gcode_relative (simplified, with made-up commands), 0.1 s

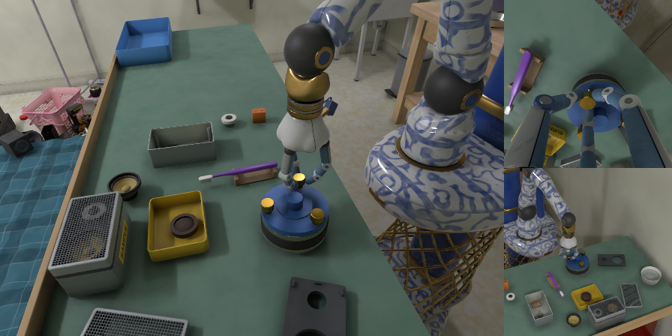R 446 45 973, 1 1 -100, 3 100 1, 19, tips 0 -17 147, 14 7 145, -16 9 146. Base. Camera 684 469 1413, -24 -72 -65, -94 35 -4

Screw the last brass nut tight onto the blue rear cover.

G91 G1 X0.0 Y0.0 Z0.0 A-0.1 B0.1 C-12.4 S3.5
